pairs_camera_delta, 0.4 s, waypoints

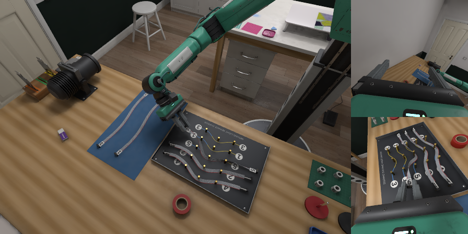R 38 37 781, 57 77 30, -63 64 -43, 16. L 384 90 192, -99 4 11, 2 -88 48, 110. Camera 710, -2 -58 -81

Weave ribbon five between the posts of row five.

R: position x=-6 y=+16 z=+30 rotation rx=+0.8 ry=+1.0 rz=+2.8 grip=-16 | L: position x=+0 y=+0 z=+0 rotation rx=+0.0 ry=-0.1 rz=+0.0
